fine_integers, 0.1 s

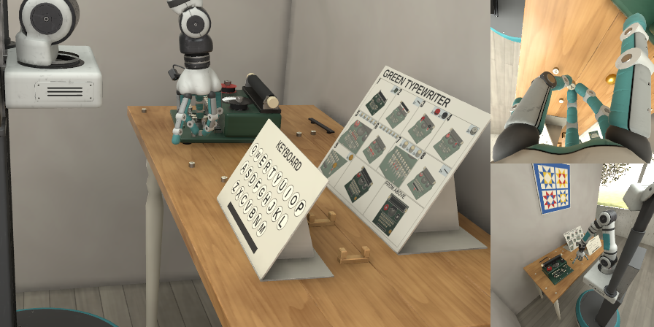R 401 -52 86, 11 -2 -99, 87 -47 11, 11, tips 0 -14 146, 101 -33 139, 7 10 147, -8 11 147, -98 -32 141. Base. Camera 26 -1667 580, 27 90 -33, 96 -27 7
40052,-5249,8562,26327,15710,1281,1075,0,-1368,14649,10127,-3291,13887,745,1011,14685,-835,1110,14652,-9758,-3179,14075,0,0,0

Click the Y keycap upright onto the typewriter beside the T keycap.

41860,661,9505,25214,17053,1878,0,0,-889,14393,10121,-3284,13893,491,643,14477,-521,753,14466,-9734,-3181,14091,-1,15,0
